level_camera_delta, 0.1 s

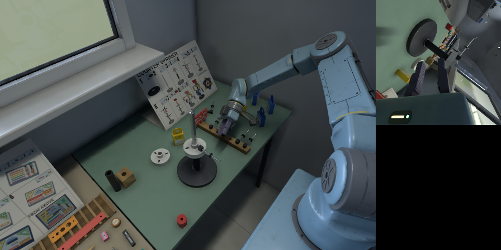R 91 612 597, -46 48 -75, 35 -68 -65, 27. Base. Camera 738, -6 69 72, 100 8 0

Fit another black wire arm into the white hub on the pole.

R513515529527485511500
